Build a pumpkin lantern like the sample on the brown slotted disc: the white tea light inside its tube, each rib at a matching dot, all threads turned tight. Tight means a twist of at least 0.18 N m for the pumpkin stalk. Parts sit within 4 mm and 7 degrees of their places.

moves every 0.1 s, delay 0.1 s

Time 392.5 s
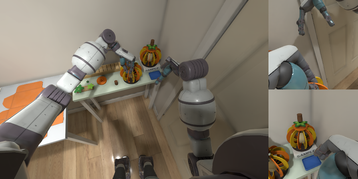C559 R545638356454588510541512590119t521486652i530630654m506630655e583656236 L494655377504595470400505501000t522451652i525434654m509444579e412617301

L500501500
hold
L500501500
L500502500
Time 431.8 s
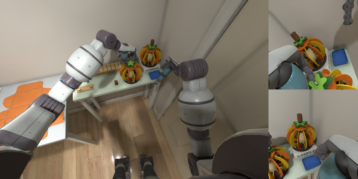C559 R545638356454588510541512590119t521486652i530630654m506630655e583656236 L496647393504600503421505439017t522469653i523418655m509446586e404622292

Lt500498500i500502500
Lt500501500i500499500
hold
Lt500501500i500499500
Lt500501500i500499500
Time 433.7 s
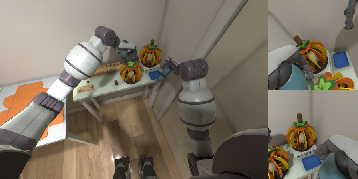C559 R545638356454588510541512590119t521486652i530630654m506630655e583656236 L496640393504600503421505439025t521473653i522410654m509446593e403620294

L467505496500505501500t500495500
L454515495499507501500i500504500
L447519494499509500500t500501500i500500501
L443522494500510500500t500498500i500502500m500500498
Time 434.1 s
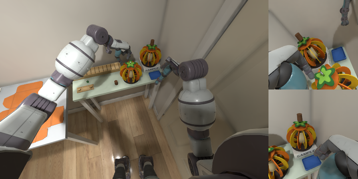C559 R545638356454588510541512590119t521486652i530630654m506630655e583656236 L484641391503600503417504444019t522469653i522413654m509445593e395618290

L443524493500510500500t500499500i500501500m499500500
L444525493499509501500t500499500i500503500
L444524492499509501500t500498499i500504499m500500498
L445527491499510501500t499500500i500501500m500500501
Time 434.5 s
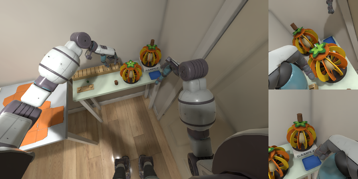C559 R546638356454588510541512590119t521486652i530630654m506630655e583656236 L460651389503600503410504456018t522468653i523414655m508446592e383616281

L445527491500510501500
L446528492500509501500t500501501m500500502
L446528493499509501500
L447527494499509501500
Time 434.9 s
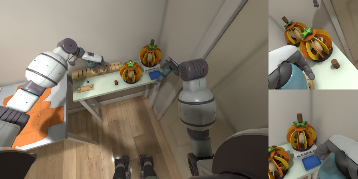C559 R546638356454588510541512590119t521486652i530630654m506630655e583656236 L437662385502600502405503469017t521468653i523415655m508446593e375614274

L447526494500509501500
L453526494500508501500
L462523495500507501500
L475520497500505501500
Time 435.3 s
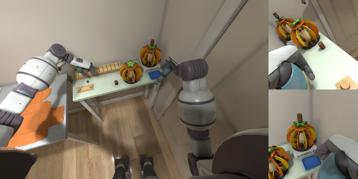C559 R546638356454588510541512590119t521486652i530630654m506630655e583656236 L415673383502600502402503482017t521468654i523415655m508446593e371612272

L487517499
L496512500499501501500
hold
hold
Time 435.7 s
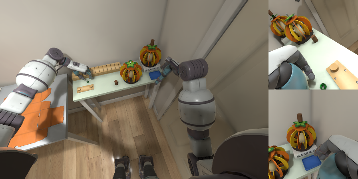C559 R545638356454588510541512590119t521486652i530630654m506630655e583656236 L408680382502600501401502487017t521468654i523415655m508446593e372613272

hold
L501504493
L501509487
L501512489
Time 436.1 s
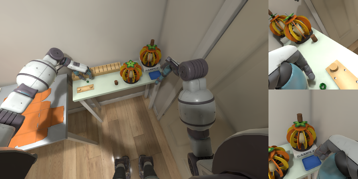C559 R545638356454588510541512590119t521486652i530630654m506630655e583656236 L408681381501600501401501487017t521468654i523415655m508446593e372613272

L500510496
L500508500
L500506500
hold
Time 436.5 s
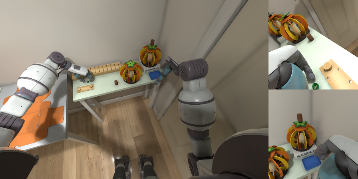C559 R546638356454588510541512590119t521486652i530630654m506630655e583656236 L409685378501600501401501487017t521468654i523415655m508446593e372615269

L500501500t500497500i500502500
Lt500494500i501505500
Lt500494500
Lt500494499i501505500
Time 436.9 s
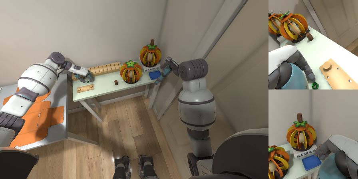C559 R545638356454588510541512590119t521486652i530630654m506630655e583656236 L408686378501600501401501487015t522467654i523417655m508446593e372615270

Lt500494499i500505500
Lt500494499
Lt500496500i500505500
Lt500501500i500501500
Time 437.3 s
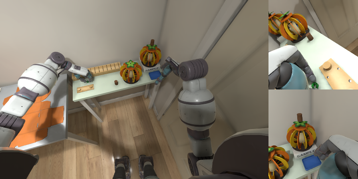C559 R545638356454588510541512590119t521486652i530630654m506630655e583656236 L408686378501600501401501487006t522461653i524423655m508446593e372615270

Lt500498499i501504499m500500497
Lm500501496
Lt500495499i500505499
L500498500i500504499m500500496
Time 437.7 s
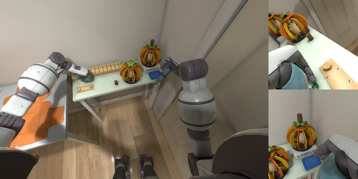C559 R545638356454588510541512590119t521486652i530630654m506630655e583656236 L409686378501600501401501487005t522461653i524424655m508446591e372615270

L500495500
L500491500t501495499m500500496
L500489500
L500490500
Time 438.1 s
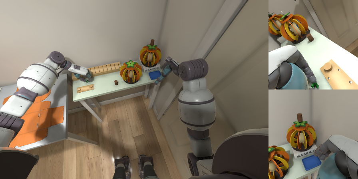C559 R545638356454588510541512590119t521486652i530630654m506630655e583656236 L409684378501600501401501487005t521460653i524425655m508446587e372614269

L500492500
L499495500
hold
hold
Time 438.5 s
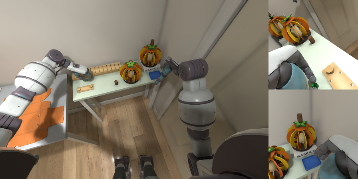C559 R545638356454588510541512590119t521486652i530630654m506630655e583656236 L409680378501600501401501487004t521460653i524425655m509446585e370613269

hold
L509491502500496500500
L520480503500491500500
L536472505501485500500
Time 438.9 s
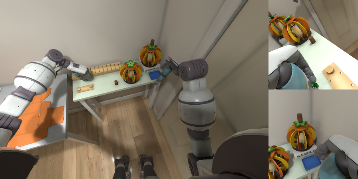C559 R546638356454588510541512590119t521486652i530630654m506630655e583656236 L411678379501600501402501483004t521460653i524425655m509446585e370613268

L549469507500481500500
L557468508500479500500
L559468509501478499500
L559471509501477499500
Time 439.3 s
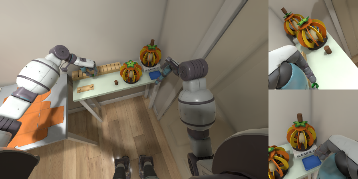C559 R545638356454588510541512590119t521486652i530630654m506630655e583656236 L428666381500600501408501460004t521460653i524425655m509446585e371615267

L559471509500477499500
L560471509500478499500
L560472508501478500500
L561473508501477500500
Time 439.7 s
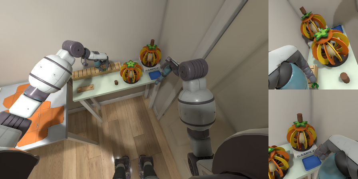C559 R546638356454588510541512590119t521486652i530630654m506630655e583656236 L453654385501600501426501433004t521460653i524425655m509446585e378619271

L561473508501477500500
L560474508500478500500
L558475508500479500500
L552479507500481500500t502495499m500499499
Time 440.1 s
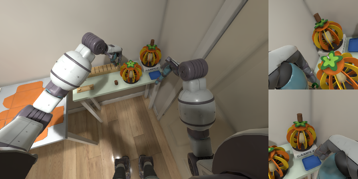C559 R545638356454588510541512590119t521486652i530630654m506630655e583656236 L478643388501600502451502413004t521460653i524425655m509446585e394625281

L543485506501484501500
L529493504501489501500
L518501502500494500500
L508504501500498500500
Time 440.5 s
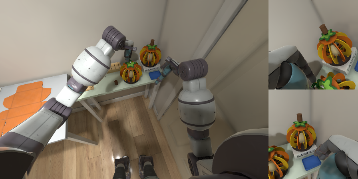C559 R545638356454588510541512590119t521486652i530630654m506630655e582656236 L495636390500600503473502404005t522460653i524425655m509445584e412628290

L502505500
hold
L500503500500500500500
hold
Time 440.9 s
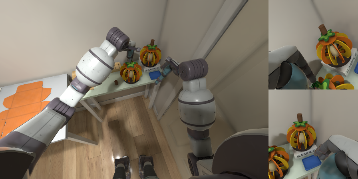C559 R546638356454588510541512590119t521486652i530630654m506630655e583656236 L498638391500600502475502403005t522460653i524425655m509445584e414629290

hold
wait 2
L499501500
L499502500
L499503500
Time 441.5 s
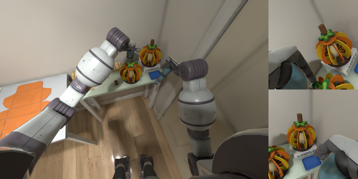C559 R545638356454588510541512590119t521486652i530630654m506630655e583656236 L498638391500600502475502403005t522460653i524425655m509445584e414629290

L500503500
L500503500
L500503500
L500504500
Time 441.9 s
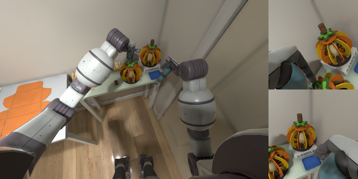C559 R545638356454588510541512590119t521486652i530630654m506630655e583656236 L498639391500600502475502403005t522460653i524425655m509445584e414629290

L500506500
L500506500
L500506499
L500506500
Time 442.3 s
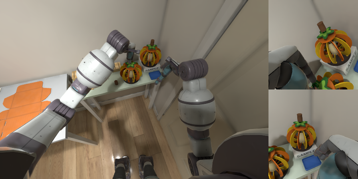C559 R545638356454588510541512590119t521486652i530630654m506630655e583656236 L498641391500600502475502403005t522460653i524425655m509445584e414630289

L500507500
L500506500
L500506500
L499505500
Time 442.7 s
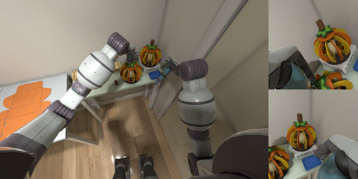C559 R545638356454588510541512590119t521486652i530630654m506630655e583656236 L498644391500600502475502403005t522460653i524425655m509445584e414631288

L499504500
L500502500
hold
hold
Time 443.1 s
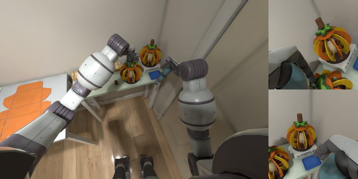C559 R545638356454588510541512590119t521486652i530630654m506630655e583656236 L498645391500600502475502403005t522460653i524425655m509445584e414631287

Lt501496499
Lt500498500i500501500
Lt500501500i500499500
hold
Lt500501500i500499500
Lt500501500i500499500
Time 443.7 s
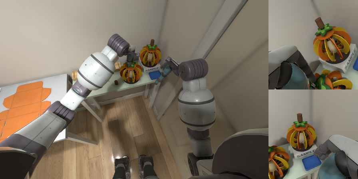C559 R545638356454588510541512590119t521486652i530630654m506630655e583656236 L498645391500600502475502403007t521461653i524423655m509445584e414631287

Lt500502500i499498500
Lt500505500i499495500m500500501
Lt500504500m500501504
Lm500502505
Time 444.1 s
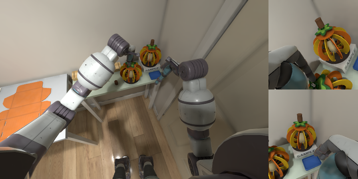C559 R545638356454588510541512590119t521486652i530630654m506630655e583656236 L498645391500600502475502403011t521465653i523420655m509445585e414631287

Lm500502505
Lm500500503
Lm500499503
L500499500
L500498500m500499502
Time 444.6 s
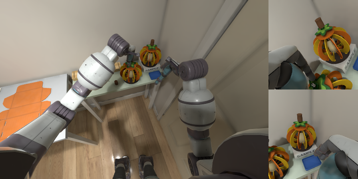C559 R545638356454588510541512590119t521486652i530630654m506630655e583656236 L498645391500600502475502403013t521466653i523418655m509447591e414631287

L500494500
L500490500
L500485500
L500481500
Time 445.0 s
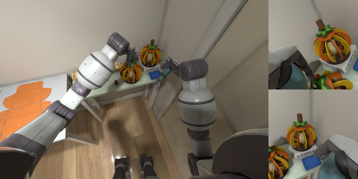C559 R545638356454588510541512590119t521486652i530630654m506630655e583656236 L497643391500600503475503403014t521466653i523418655m509446592e414631288

L500481500
L500484500
L500490500
hold
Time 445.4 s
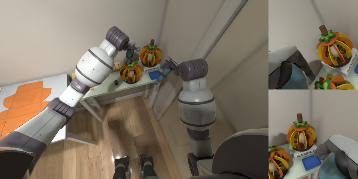C559 R545638356454588510541512590119t521486652i530630654m506630655e583656236 L497636391500600503475503403014t521466653i523418655m509446592e415629291

hold
hold
hold
Lt500503501i500496501m500500503
Lt500514502i501483502m499499516
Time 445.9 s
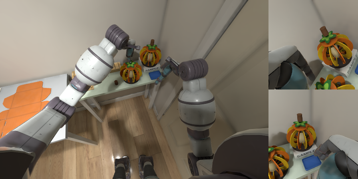C559 R545638356454588510541512590119t521486652i530630654m506630655e583656236 L497635391500600502475502403014t521466653i523418655m509446592e415628291

Lt500528502i504470502m498479544
Lt500539499i508462499m497443557
Lt501531497i508472497m501434542
Lt500522496i507482496m502450517
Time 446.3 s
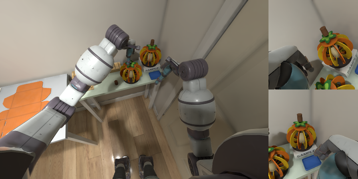C559 R545638356454588510541512590119t521486652i530630654m506630655e583656236 L497635391500600502475502403082t521499655i528381657m506412648e415628291

Lm503475501
Lm501487500
hold
Lt500499500i501501500m500502500
